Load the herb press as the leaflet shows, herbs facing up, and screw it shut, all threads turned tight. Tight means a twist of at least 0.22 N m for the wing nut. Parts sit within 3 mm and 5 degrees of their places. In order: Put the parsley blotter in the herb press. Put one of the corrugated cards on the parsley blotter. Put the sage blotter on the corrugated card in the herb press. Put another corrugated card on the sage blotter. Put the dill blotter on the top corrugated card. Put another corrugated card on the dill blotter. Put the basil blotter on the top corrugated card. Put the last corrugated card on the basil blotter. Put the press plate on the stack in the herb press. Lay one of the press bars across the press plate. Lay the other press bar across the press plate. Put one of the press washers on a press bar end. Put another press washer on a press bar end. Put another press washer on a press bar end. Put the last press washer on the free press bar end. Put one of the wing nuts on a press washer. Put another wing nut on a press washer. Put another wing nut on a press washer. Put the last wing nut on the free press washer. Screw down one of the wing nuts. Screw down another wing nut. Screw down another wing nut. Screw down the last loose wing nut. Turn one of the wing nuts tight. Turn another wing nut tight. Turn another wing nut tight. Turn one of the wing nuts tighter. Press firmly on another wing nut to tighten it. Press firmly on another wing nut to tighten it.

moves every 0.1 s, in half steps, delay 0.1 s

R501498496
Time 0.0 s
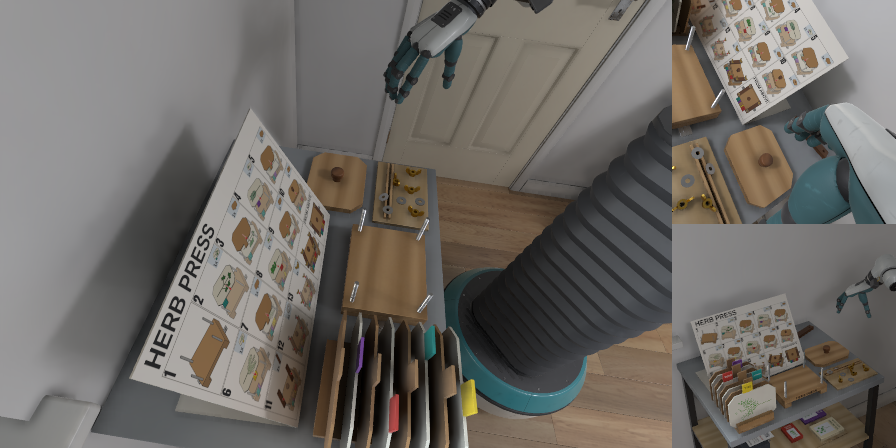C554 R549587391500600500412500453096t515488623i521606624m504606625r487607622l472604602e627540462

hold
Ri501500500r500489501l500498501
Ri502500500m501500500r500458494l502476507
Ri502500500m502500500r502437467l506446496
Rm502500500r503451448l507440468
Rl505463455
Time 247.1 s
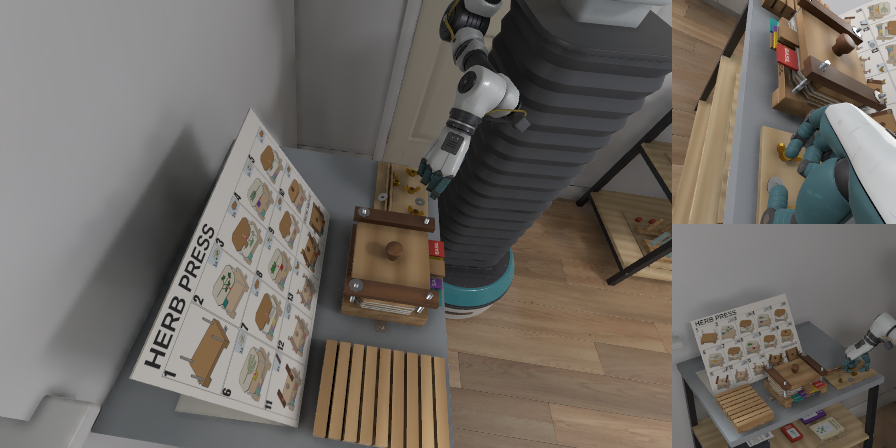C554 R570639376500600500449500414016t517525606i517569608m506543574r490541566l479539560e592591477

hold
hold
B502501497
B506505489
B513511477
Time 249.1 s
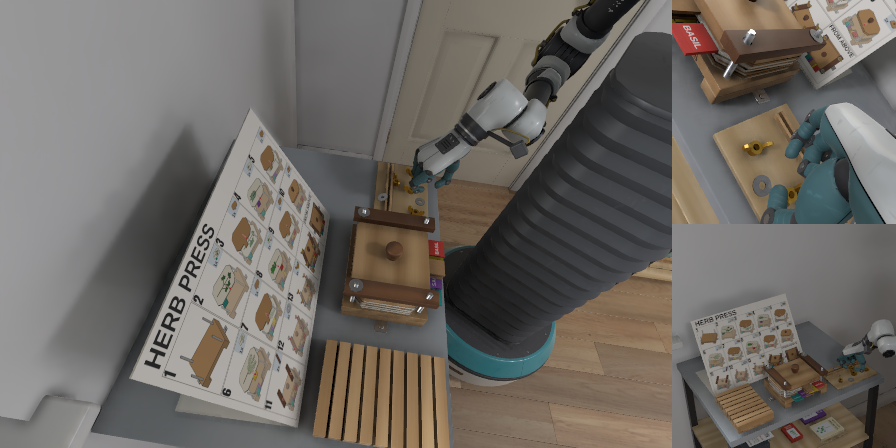C554 R564639376500600500407500464016t517525606i517569608m506543574r490541566l479539560e643591443

B511509481
hold
hold
hold
hold
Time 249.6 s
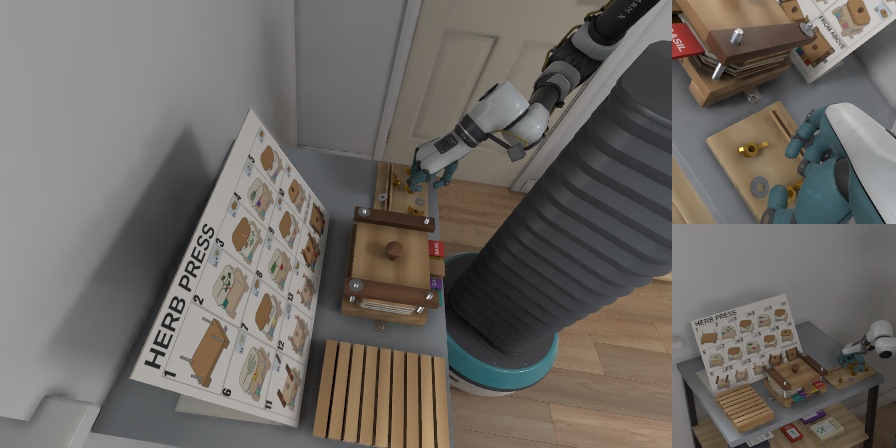C554 R563639377500600500405500470016t517525606i517569608m506543574r490541566l479539560e647591438

hold
hold
hold
hold
hold
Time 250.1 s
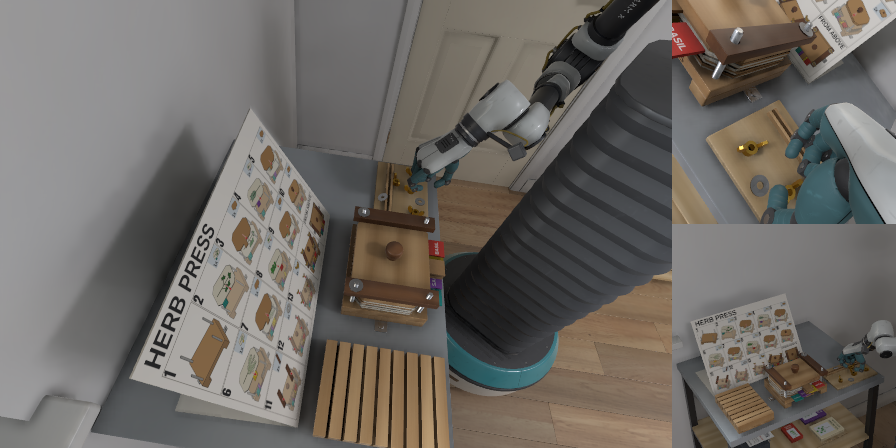C554 R564639377500600500405500470016t517525606i517569608m506543574r490541566l479539560e647591437

R502506500
R502514500
R500526500
R498532500
R500528500500502500500
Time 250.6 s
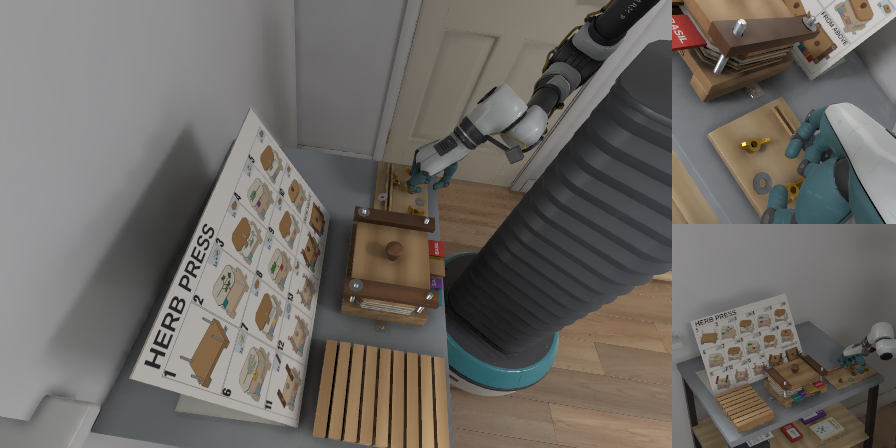C554 R564642377500600500405500470016t517525606i517569608m506543574r490541566l479539560e648591437

R500518500
R500508498
hold
hold
hold
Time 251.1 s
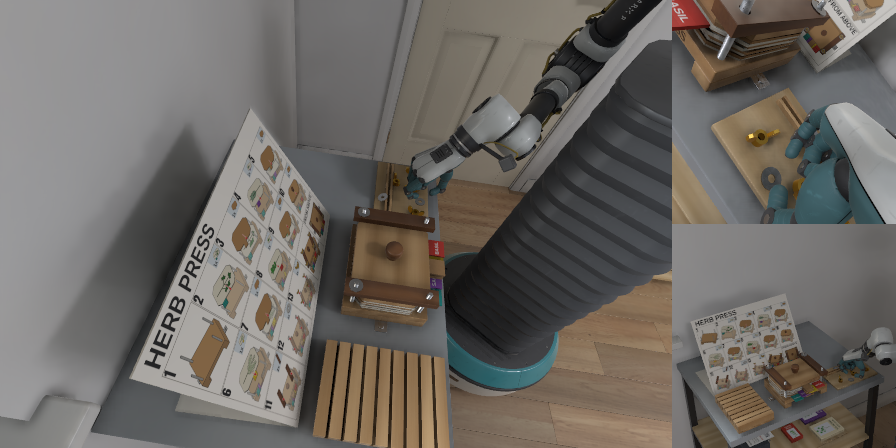C554 R564647377500600500404500471016t517525606i517569608m506543574r490541566l479539560e648591436

hold
R500510498
R502520500
R502524500
R501522498
R500518498
R500512498
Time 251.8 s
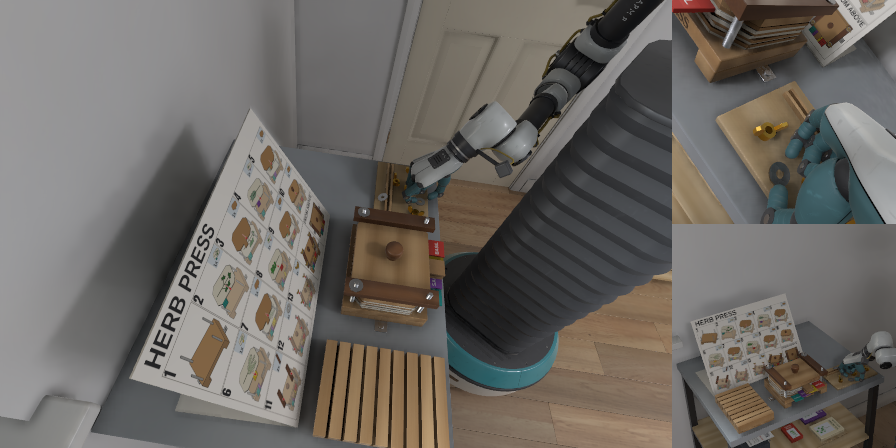C554 R564651378500600500404500471016t517525606i517569608m506543574r490541566l479539560e649592435

hold
hold
Rt500505500i500496501
hold
Ri500496501
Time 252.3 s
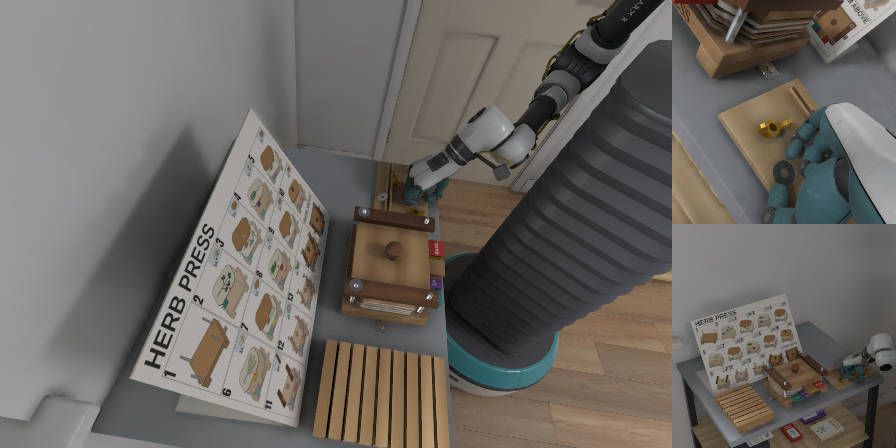C554 R564653378500600500404500471013t517527606i517566607m506543574r490541566l479539560e649592434

Rt500502500i500495500
Rt500502500
Rt500499500i500500501
Rt500500499i500498499r500500499l500500499
Rt501503498i501496498m500500497r500500497l500500497
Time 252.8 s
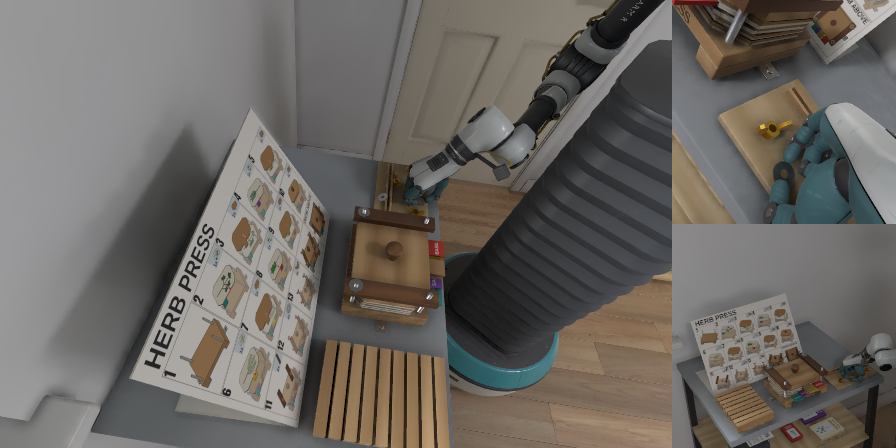C554 R564653378500600500404500471009t517529607i518563608m507543574r490541566l479539560e649592434

Rt500505498i501494498
Rt500505498m500500497r500500497l501500497
Rm500500497r500500497l501501497
Rm500500497
Rm500500497r499500497l500500498
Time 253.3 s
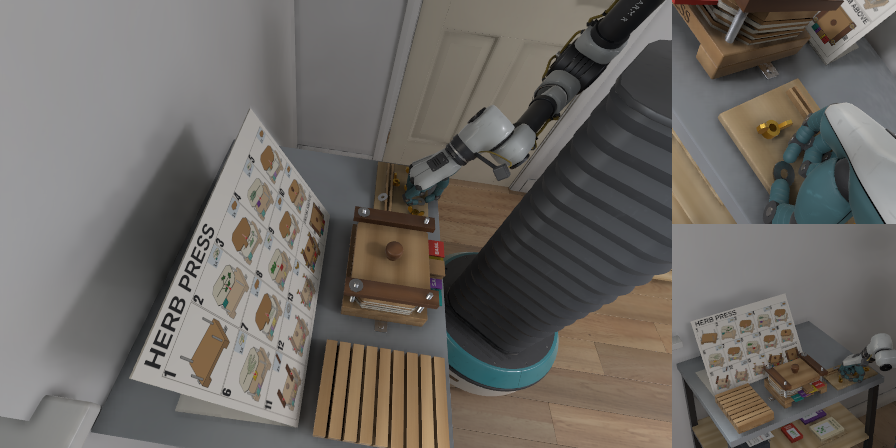C554 R564653378500600500404500471008t518530606i518563608m507543569r491541561l479540555e649592434

Rm500500497l500500498
R500498498m500500497r500501497l500500498
R500490498
R499478496500498500500m500501497r500501498l500501498
R500462490500496500500
